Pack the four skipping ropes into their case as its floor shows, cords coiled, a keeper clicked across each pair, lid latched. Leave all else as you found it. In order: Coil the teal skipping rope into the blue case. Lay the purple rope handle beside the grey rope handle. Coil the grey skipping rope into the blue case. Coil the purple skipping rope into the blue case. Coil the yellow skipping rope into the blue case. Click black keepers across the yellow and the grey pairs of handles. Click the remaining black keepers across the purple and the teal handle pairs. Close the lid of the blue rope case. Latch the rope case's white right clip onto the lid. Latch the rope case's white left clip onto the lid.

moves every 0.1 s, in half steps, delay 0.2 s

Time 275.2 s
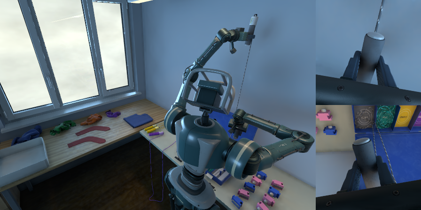C526 R639681480527590533423500564030e671635404 L643519512592505539461500592030e554579510

R492576501490506512500e493534517 L501500496
R492576501489506510500 L503500495e496498499
R492576501489508510500 L505500493e496496499
R492578501490508512500 L505500493e500498498
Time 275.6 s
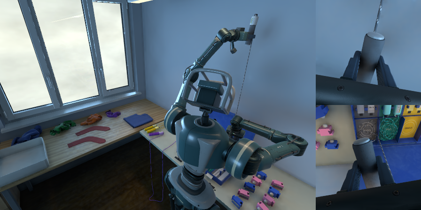C526 R637700480521595523427500568030e669643407 L644519512592505538462500592030e554578509

R490582502490508512500 L506502489e505500495
R490584503490510512500 L510502486e505500493
R491586505490512512500 L510502486e507498491
R493586505490512512500 L510502486
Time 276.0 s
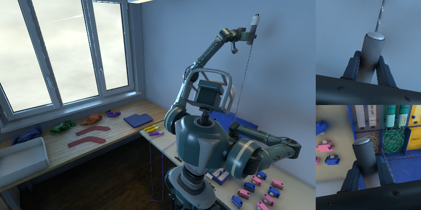C526 R635716480515598515431500572030e667653411 L645519510592505538462500592030e555578508

R492586503492512511500 L512502484
R496580501491510509500 L513502482
R498574498493506509500 L513502482
R498570488493502509500 L511504482
